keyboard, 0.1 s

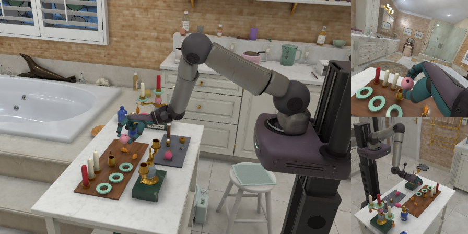R -178 629 1084, -52 79 -33, -85 -47 23, 33, tips 15 23 124, 24 71 125, 6 70 125, -10 41 57, -22 40 53. Base. Camera 1602, 2 44 90, 100 -4 0

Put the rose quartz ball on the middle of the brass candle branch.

> d12 r9 s13 q3 l2 x15
